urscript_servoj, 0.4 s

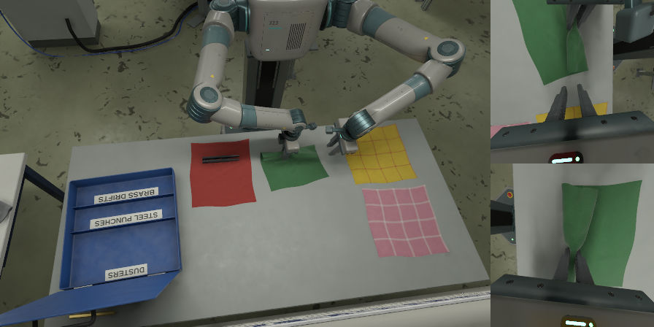R joints 93 17 -112 111 85 -69 4, 504 -21 895, 0 0 -100, 100 0 0, 14. L joints 105 33 -117 106 109 -71 -23, 540 156 978, -18 -5 -98, -98 -4 18, 26. Torso joints 753. Base. Camera 1103 -310 2045, -45 9 -89, 12 99 4
servoj([1.6190, 0.3051, -1.9517, 1.9365, 1.4753, -1.2074, 0.0728]) # right
rq_move(227) # right
servoj([1.8336, 0.5779, -2.0387, 1.8495, 1.8982, -1.2339, -0.3969]) # left
rq_move(203) # left
set_torso([0.753])
set_base([0.000, 0.000, 0.0000])

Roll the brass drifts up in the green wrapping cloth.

servoj([1.6209, 0.3038, -1.9514, 1.9365, 1.4773, -1.2101, 0.0736]) # right
rq_move(236) # right
servoj([1.7599, 0.5172, -2.0716, 1.8148, 1.6959, -1.0115, -0.2235]) # left
rq_move(215) # left
set_torso([0.752])
